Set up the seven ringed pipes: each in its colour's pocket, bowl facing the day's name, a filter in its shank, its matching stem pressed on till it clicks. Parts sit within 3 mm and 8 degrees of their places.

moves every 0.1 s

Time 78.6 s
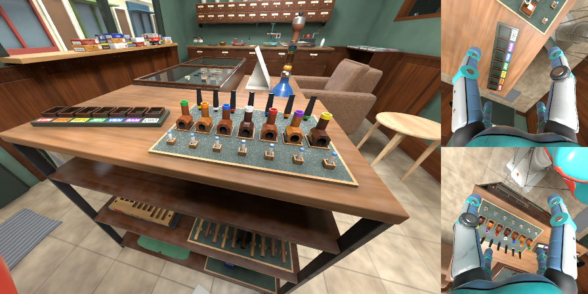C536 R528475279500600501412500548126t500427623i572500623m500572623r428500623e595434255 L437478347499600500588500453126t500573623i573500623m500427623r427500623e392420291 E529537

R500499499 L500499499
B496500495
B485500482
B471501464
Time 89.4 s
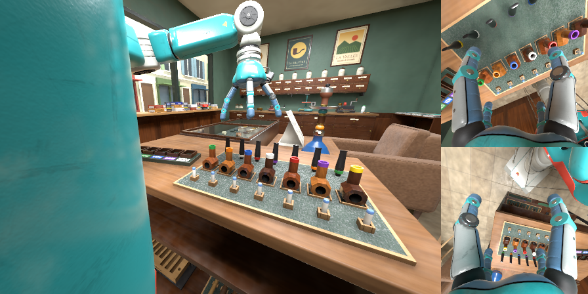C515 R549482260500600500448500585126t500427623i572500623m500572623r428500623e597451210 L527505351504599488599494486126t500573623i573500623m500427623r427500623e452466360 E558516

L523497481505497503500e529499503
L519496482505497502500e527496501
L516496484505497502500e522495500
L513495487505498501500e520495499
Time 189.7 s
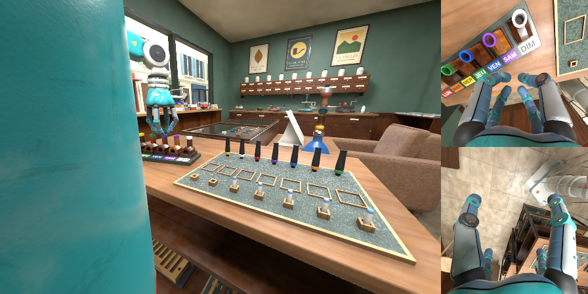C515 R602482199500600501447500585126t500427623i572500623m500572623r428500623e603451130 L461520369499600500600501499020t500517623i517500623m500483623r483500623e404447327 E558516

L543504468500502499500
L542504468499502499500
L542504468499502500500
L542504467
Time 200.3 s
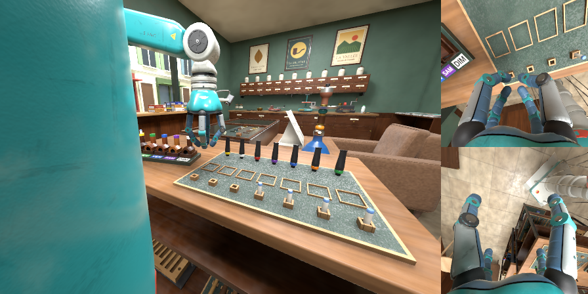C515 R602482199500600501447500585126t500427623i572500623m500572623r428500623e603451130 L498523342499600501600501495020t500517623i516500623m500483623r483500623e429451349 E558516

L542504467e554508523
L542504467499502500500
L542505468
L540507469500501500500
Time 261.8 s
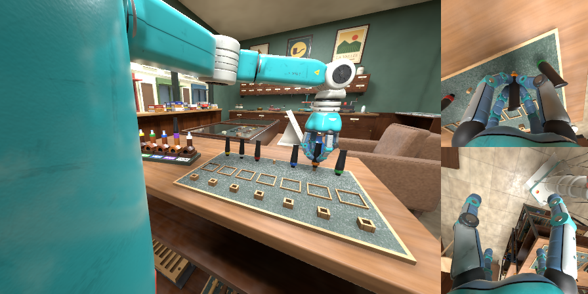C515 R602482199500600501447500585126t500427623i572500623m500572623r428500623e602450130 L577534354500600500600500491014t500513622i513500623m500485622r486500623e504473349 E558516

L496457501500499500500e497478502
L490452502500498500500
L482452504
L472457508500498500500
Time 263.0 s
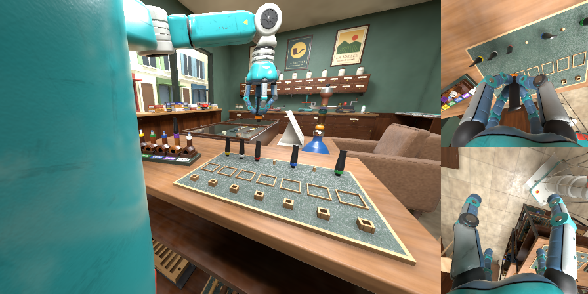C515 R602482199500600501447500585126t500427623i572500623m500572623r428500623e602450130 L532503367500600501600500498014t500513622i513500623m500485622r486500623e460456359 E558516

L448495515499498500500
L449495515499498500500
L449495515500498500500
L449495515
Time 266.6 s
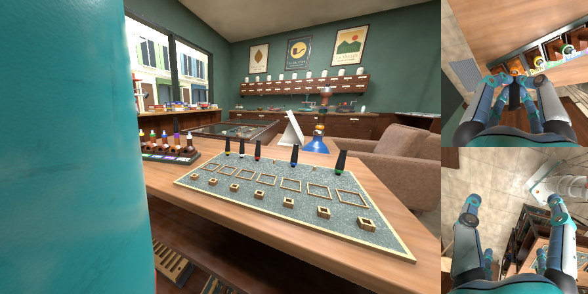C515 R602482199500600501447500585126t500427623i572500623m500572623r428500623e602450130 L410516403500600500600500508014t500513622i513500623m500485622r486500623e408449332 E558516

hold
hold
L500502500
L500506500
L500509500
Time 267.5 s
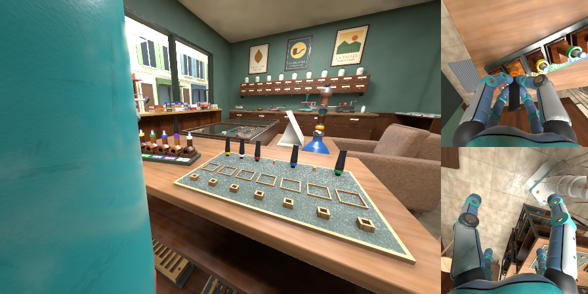C515 R602482199500600501447499585126t500427623i572500623m500572623r428500623e602450130 L410521403500600500600500508014t500513622i513500622m500485622r486500622e408450333 E558516

L499511500
L499510500t500492496r514500493
hold
L499505500
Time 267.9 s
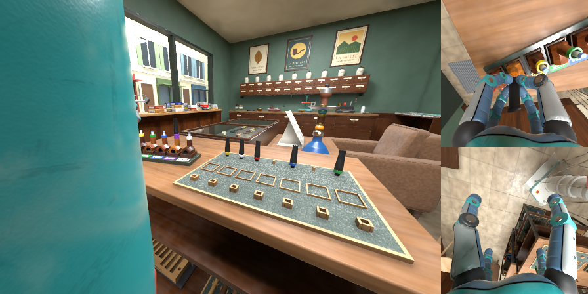C515 R602482199500600501447499585126t500427623i572500623m500572623r428500623e602450130 L411522403500600501600500508014t500513622i513500622m500485621r486500622e408450333 E558516

L499501500
L499496500
L499492499
L499492499
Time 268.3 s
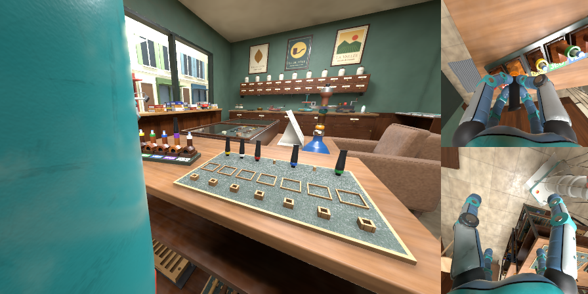C515 R602482199500600501447500585126t500427623i572500623m500572623r428500623e602450130 L411520403500600500600500508014t500513622i513500622m500485622r486500622e408450332 E558516

hold
hold
hold
L500503500
L500506500t500493497i489500495m500510496r511500495
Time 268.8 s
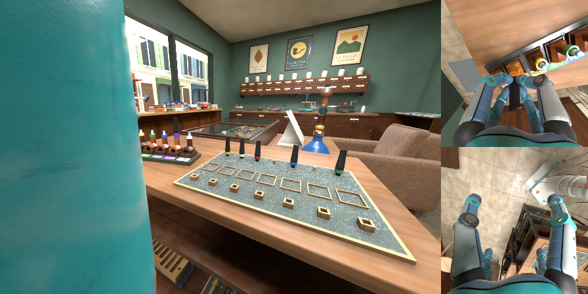C515 R602482199500600501447500585126t500427623i572500623m500572623r428500623e602450130 L410520403500600500600500508014t500513622i513500622m500485622r486500622e408450332 E558516

L500504500t500498499i496500499m500504499r504500499
Lt500501500i501500500m500499500r499500500
Lt500502500i502500500m500498500r498500500
Lt500503500i503500500m500497500r497500500
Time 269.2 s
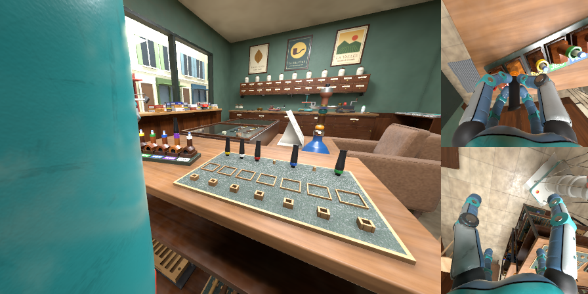C515 R602482199500600501447500585126t500427623i572500623m500572623r428500623e602450130 L410521403500600500600500508018t500515623i515500623m500483622r484500623e408450333 E558516

hold
Li502500500r498500500
Lt500502500i502500500m500501500
L500498500t500502500i502500500m500499500r498500500
L500489500t500502500i502500500
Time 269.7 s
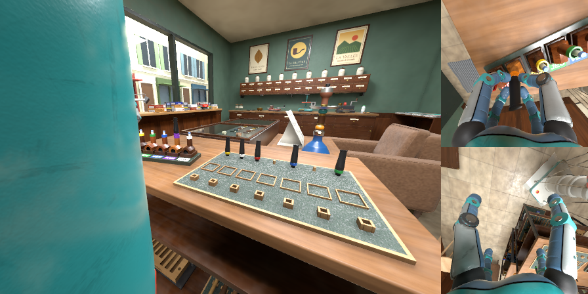C515 R602482199500600501447500585126t500427623i572500623m500572623r428500623e602450130 L411521403500600500600500508022t500518623i518500623m500482623r482500623e408450332 E558516

L499478499i502500500
L499467499
L502462499t500502500i503500500m500498500r498500500
L516467497500501500500e498497496
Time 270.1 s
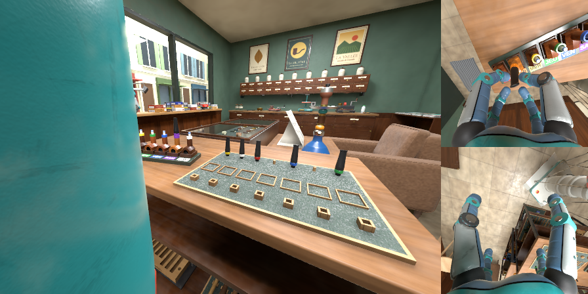C515 R602482199500600501447500585126t500427623i572500623m500572623r428500623e603450130 L411509403500600500600500508025t500519623i520500623m500481623r480500623e407448331 E558516

L531476495500502500500e499498497
L544486493500502500500e501498500
L552494491500502500500e503500504
L556500491500503500500
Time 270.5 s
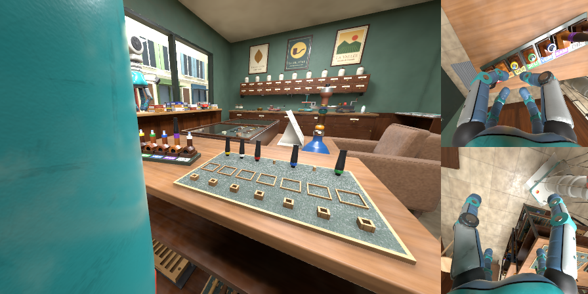C515 R602482199500600501447500585126t500427623i572500623m500572623r428500623e602450130 L428502400500600500600500505028t500521623i521500623m500479623r479500623e407447330 E558516

L556502491
L556503491499502500500
L556503491499503500500
L555503491
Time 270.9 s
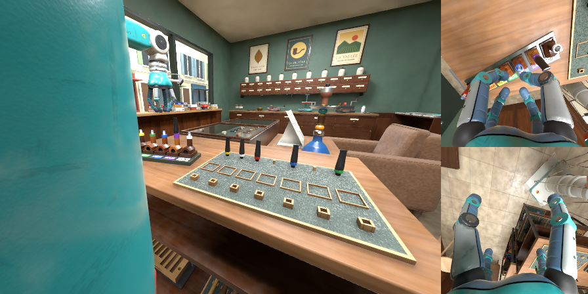C515 R602482199500600501447500585126t500427623i572500623m500572623r428500623e602450130 L453504396499600500600501501028t500521623i521500623m500479623r479500623e413447336 E558516

L555502491500502499500
L555502491500503499500
L555503491500503500500
L555503491500502500500
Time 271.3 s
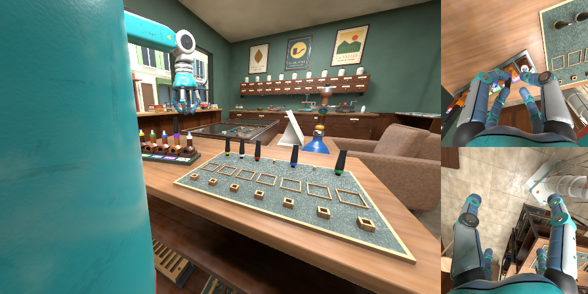C515 R602482199500600501447500585126t500427623i572500623m500572623r428500623e602450130 L477505393499600500600501498028t500521623i521500623m500479623r479500623e422449345 E558516

L555503491500502500500
L555505491500503499500
L553511491500503499500
L547521492500502500500e535508515
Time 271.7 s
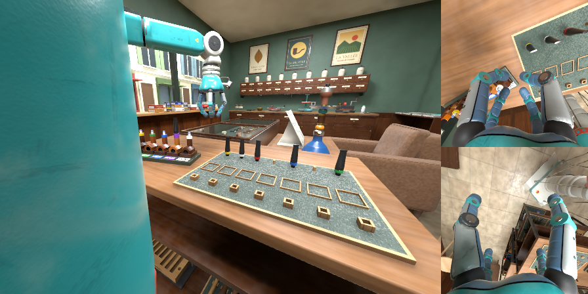C515 R602482199500600501447500585126t500427623i572500623m500572623r428500623e602450130 L501509389500600500600500494028t500521623i521500623m500479623r479500623e437453354 E558516

L539530494500502500500
L524530496
L510527498500501499500
L502515499
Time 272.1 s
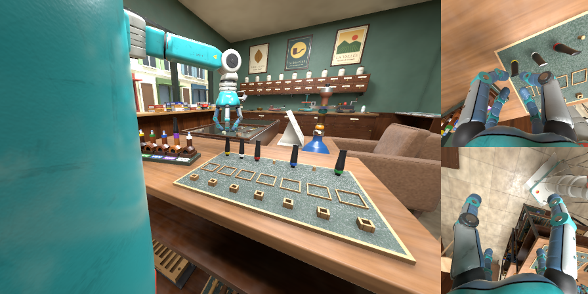C515 R602482199500600501447500585126t500427623i572500623m500572623r428500623e602450130 L512522387500600500600500492028t500521623i521500623m500479623r479500623e447457357 E558516

hold
hold
hold
L499505500
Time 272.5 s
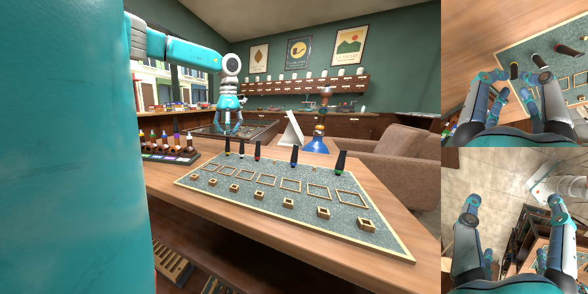C515 R602482199500600501447500585126t500427623i572500623m500572623r428500623e602450130 L512523387500600500600500491028t500521623i521500623m500479623r479500623e447458358 E558516

L499512500
L499519499
L499522499
L499523500
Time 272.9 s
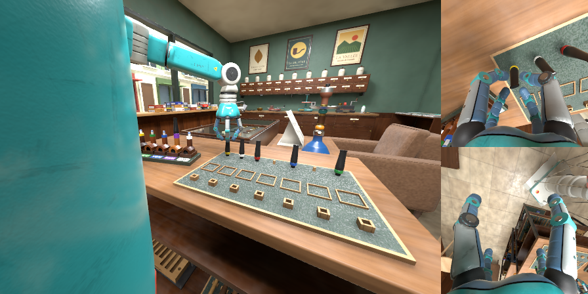C515 R602482199500600501447500585126t500427623i572500623m500572623r428500623e602450130 L512531387500600500600500491028t500521623i521500623m500479623r479500623e448460358 E558516

L499521500
L500516500
L500509500
L499504499
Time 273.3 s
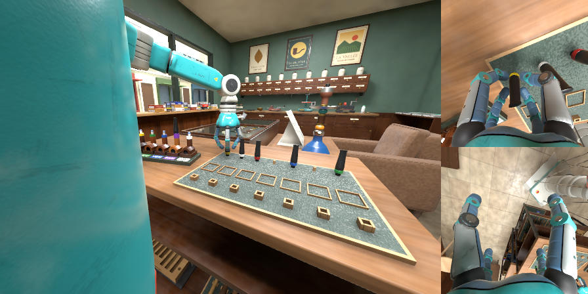C515 R602482199500600501447500585126t500427623i572500623m500572623r428500623e602450130 L512538387500600500600500491028t500521623i521500623m500479623r479500623e449463359 E558516

hold
hold
Lt500497500i497500500m500503500r504500500
Lt500496500i496500500m500504500
Li496500500r505500500
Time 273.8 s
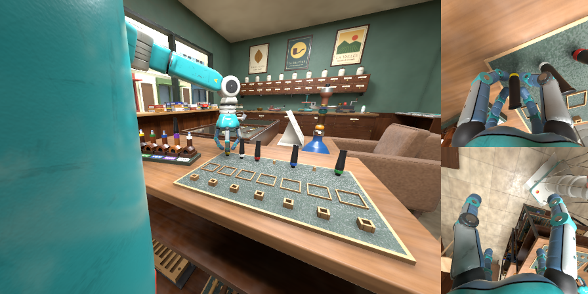C515 R602482199500600501447500585126t500427623i572500623m500572623r428500623e602450130 L512539387500600500600500491024t500518623i520500623m500481623r481500623e449463359 E558516

Lt500496500i496500500m500504500r505500500
Lt500496500i496500500m500504500r505500500
Lt500496500i496500500m500504500r505500500
Li495500500m500502500r505500500
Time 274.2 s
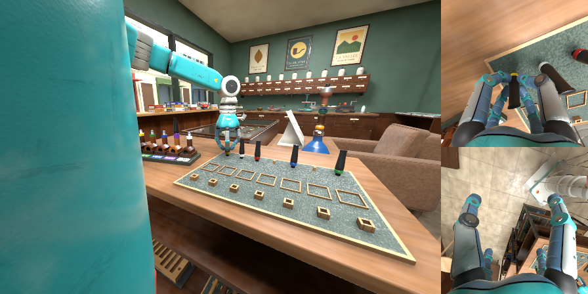C515 R602482199500600501447500585126t500427623i572500623m500572623r428500623e602450130 L512539387500600500600500491017t500515623i516500623m500484623r485500624e449463359 E558516

Lt500501500i497500500m500499500r500500499
Lt500496498i495500497m500506497r507500496
Lt500492496i489500494m500512494r512500493
L499497500i490500494r512500494
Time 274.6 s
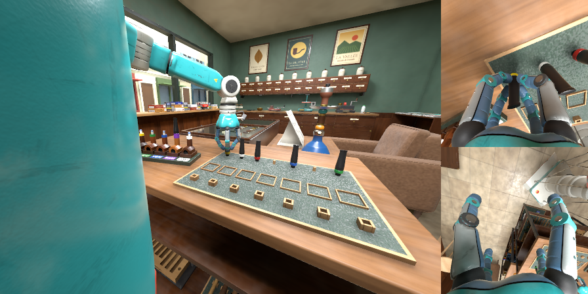C515 R602482199500600501447500585126t500427623i572500623m500572623r428500623e602450130 L512539387500600500600500491015t500514623i514500623m500485623r486500623e449463359 E558516

L499488500i491500495m500510495r511500495
L500476500t500494497
L499465499500499500500
L498456499500498500500
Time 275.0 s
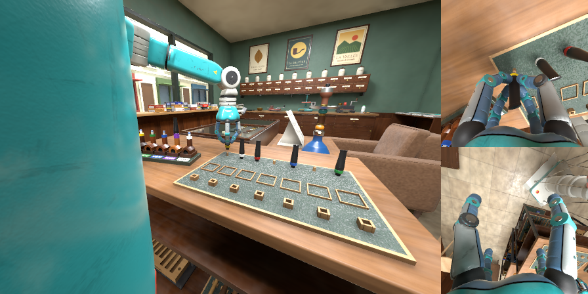C515 R602482199500600501447500585126t500427623i572500623m500572623r428500623e602450130 L512530387500600500600500492015t500514623i514500622m500486622r487500623e447460358 E558516

L494451500500498501500
L488449501500497501500
L476454503500497500500
L465460504500497500500
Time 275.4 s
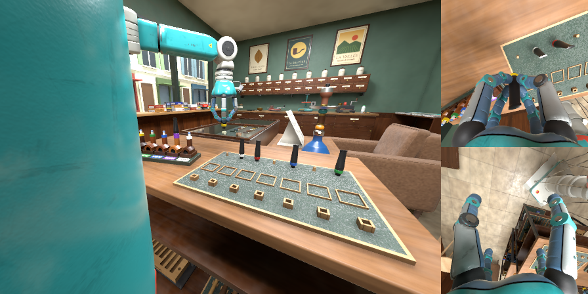C515 R602482199500600501447500585126t500427623i572500623m500572623r428500623e602450130 L507510388500600500600500496015t500514623i514500622m500486622r487500623e442454355 E558516

L456470505500497500500
L452481506500497500500
L449488507500498500500
L447492508500498500500
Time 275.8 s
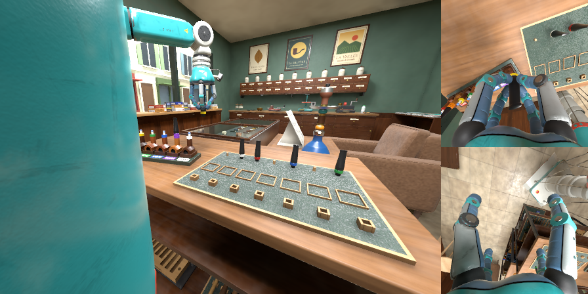C515 R602482199500600501447500585126t500427623i572500623m500572623r428500623e602450130 L487501391500600500600500500015t500514623i514500622m500486622r487500623e428450348 E558516

L447493507500497500500
L446494507500497500500e473497480
L447494507500497500500
L447493507500497500500
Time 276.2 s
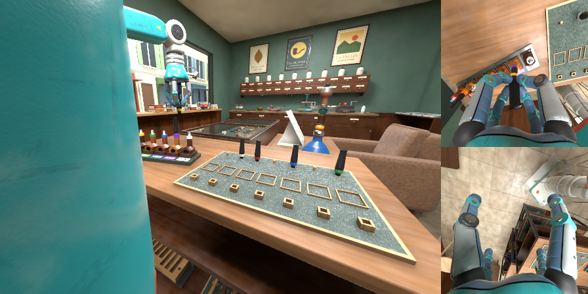C515 R602482199500600501447500585126t500427623i572500623m500572623r428500623e602450130 L464498394501600500600499504015t500514623i514500622m500486622r487500623e416448339 E558516

L446493507500497501500
L447494507500497501500
L447497507500497500500
L447502507500497500500
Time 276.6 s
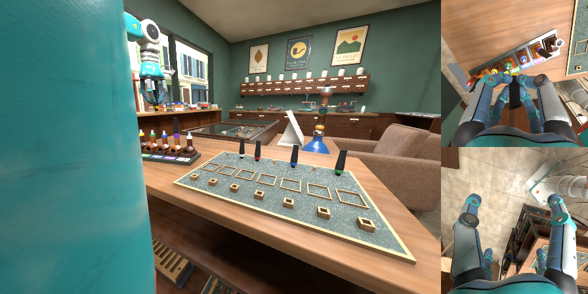C515 R602482199500600501447500585126t500427623i572500623m500572623r428500623e602450130 L441496397500600500600500509015t500514623i514500622m500486622r487500623e409447332 E558516

L452514507500497500500e490504490
L461524506500497500500
L476527504
L489524501500499501500
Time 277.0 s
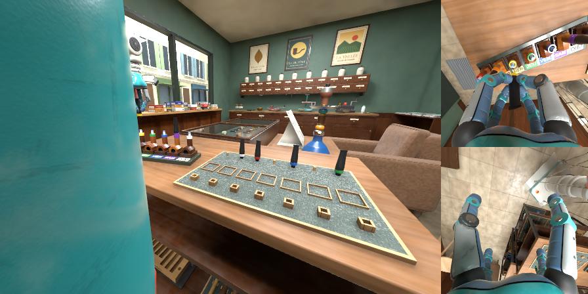C515 R602482199500600501447500585126t500427623i572500623m500572623r428500623e603450130 L424505399500600500599500513015t500514623i514500622m500486622r487500623e406448329 E558516

L497514500
hold
hold
hold
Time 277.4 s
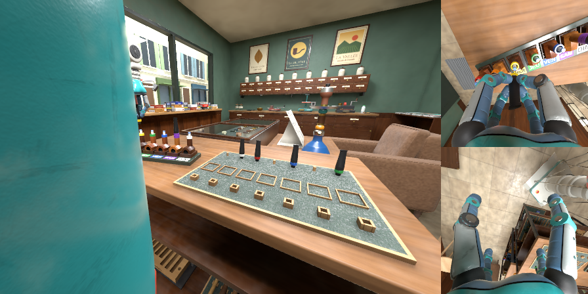C515 R602482199500600501447500585126t500427623i572500623m500572623r428500623e602450130 L424509399500600500599500513015t500514623i514500622m500486622r487500623e406448329 E558516

L500504499500501499500
L501509500500502498500
L501511500500502498500
L500511500
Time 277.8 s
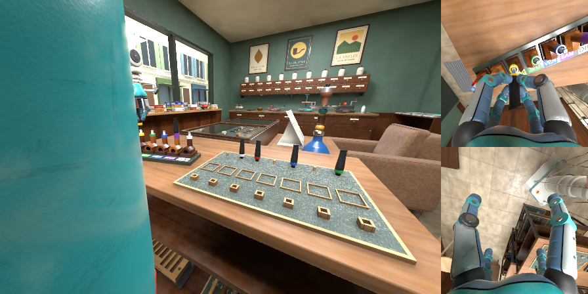C515 R602482199500600501447500585126t500427623i572500623m500572623r428500623e602450130 L424513399502600500599498511015t500514623i514500622m500486622r487500623e406449329 E558516

L499510500t500493496m499509496
L499509499
hold
L500501500
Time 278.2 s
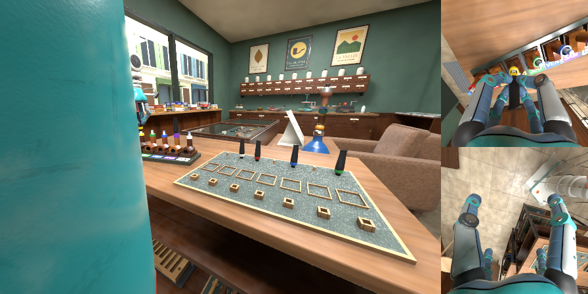C515 R602482199500600501447500585126t500427623i572500623m500572623r428500623e602450130 L424516399502600500599498510015t500513622i514500622m500485623r487500623e406449330 E558516

L500499500
hold
hold
L500502500
L500506500
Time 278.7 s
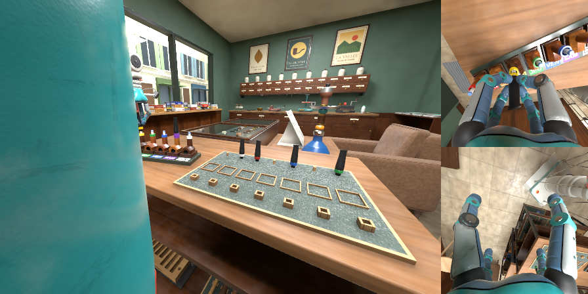C515 R602482199500600501447500585126t500427623i572500623m500572623r428500623e602450130 L424517399502600500599498511015t500513622i514500622m500485623r487500623e406449330 E558516

L500508500
L499509500
L499509500
L500509500
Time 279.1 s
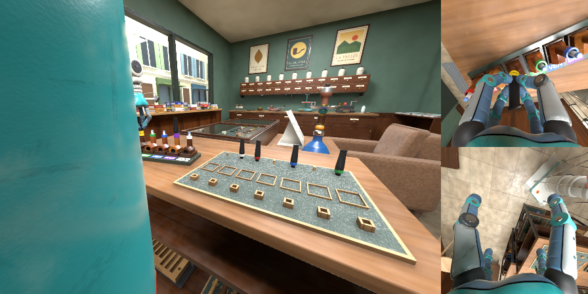C515 R602482199500600501447500585126t500427623i572500623m500572623r428500623e602450130 L424521399502600500599498511014t500513622i514500622m500486622r487500623e407449331 E558516

L500509499m499510496r511500495
L499511499t500492497i489500496m499511495r513500494
L499510500t500491496i488500495m499513494r514500493
L499509500i486500494m500514494r515500493
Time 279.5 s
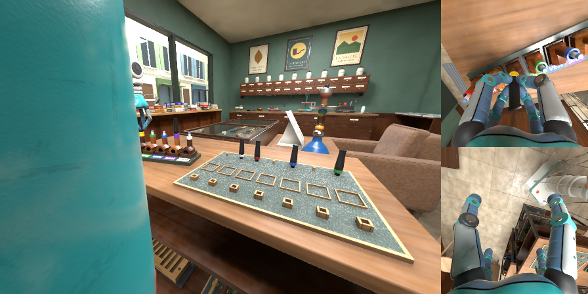C515 R602482199500600501447499585126t500427623i572500623m500572623r428500623e602450130 L424521400502600501599498511014t500513622i514500622m500486622r487500622e407449332 E558516

L499505500i486500493m500514493
L499501500
L499497500r515500492
L499493499
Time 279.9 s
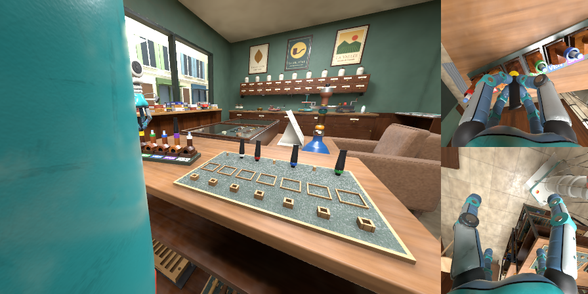C515 R602482199500600501447500585126t500427623i572500623m500572623r428500623e602450130 L424521399502600500599498510014t500513622i514500622m500486622r487500623e407449331 E558516

L499493499t500492496i489500494m500512494r513500493e497502498
L500495499t500494497i491500496m500510496r511500495
hold
hold
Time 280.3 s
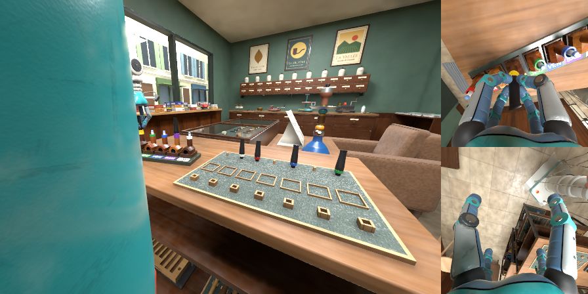C515 R602482199500600501447500585126t500427623i572500623m500572623r428500623e602450130 L424519399502600500599498510015t500513622i514500622m500485623r487500623e406450330 E558516

hold
L499502500
L499506500t500495498i493500497m500508496r508500496
L500505500t500498499i497500499m500503499r503500499
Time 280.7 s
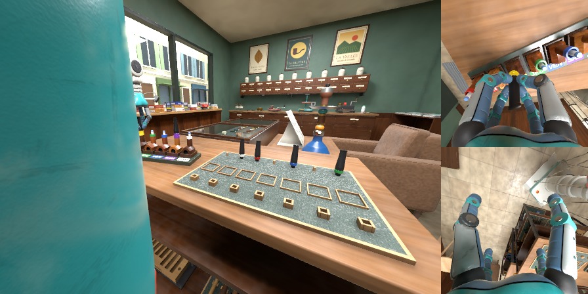C515 R602482199500600501447500585126t500427623i572500623m500572623r428500623e602450130 L424521399502600500599498511015t500514623i514500622m500486623r487500623e406450331 E558516

Lt500501500i501500500m500499500r499500500
Lt500502500i502500500m500498500r498500500
Lt500503500i503500500m500496500r497500500
Lt500503500i503500500r496500500
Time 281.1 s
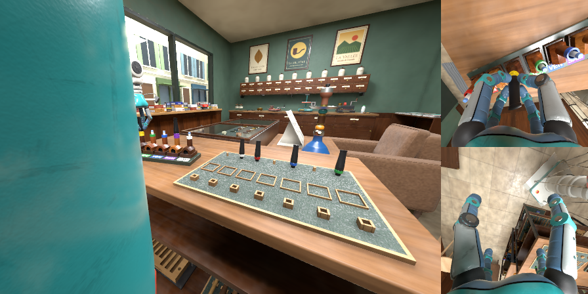C515 R602482199500600501447500585126t500427623i572500623m500572623r428500623e602450130 L424521399502600500599498511019t500516623i517500623m500484623r485500623e406450331 E558516

Li503500500r497500500
Li501500500r496500500
L500497500t500501500i501500500m500499500
L500488500t500501500r498500500
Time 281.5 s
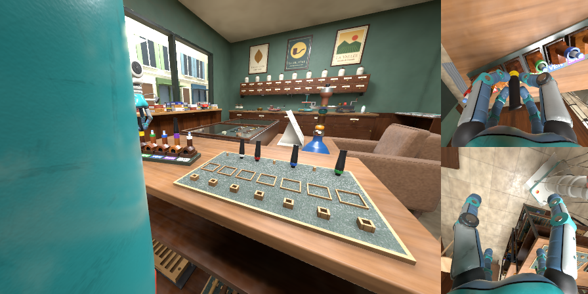C515 R602482199500600501447500585126t500427623i572500623m500572623r428500623e602450130 L424521399502600500599498510024t500518623i519500623m500481623r481500623e406450331 E558516

L499478500t500501500
L499468499t500501500
L501462498t500502500i502500500m500498500r499500500
L515466496500501500500
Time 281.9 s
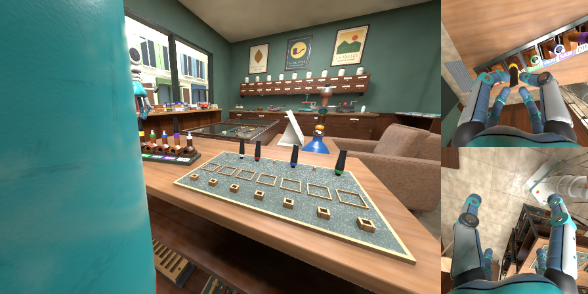C515 R602482199500600501447500585126t500427623i572500623m500572623r428500623e602450130 L424509399502600500599498511026t500520623i519500623m500480623r480500623e406448329 E558516

L531475494500502500500r499500500
L545487492500503501500e505502507
L552495490500503501500
L555499490500503500500
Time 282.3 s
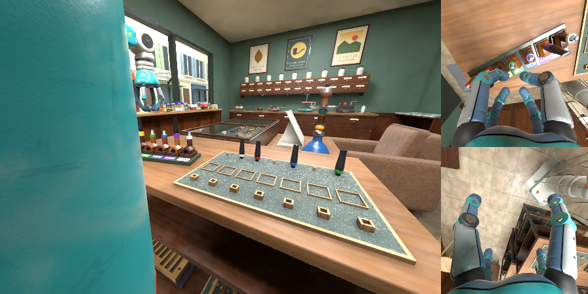C515 R602482199500600501447500585126t500427623i572500623m500572623r428500623e602450130 L442502396501600500600499507028t500521623i521500623m500479623r479500623e408448331 E558516

L555502489499503500500
L555503489
L555503489500502500500
L555502489500503500500
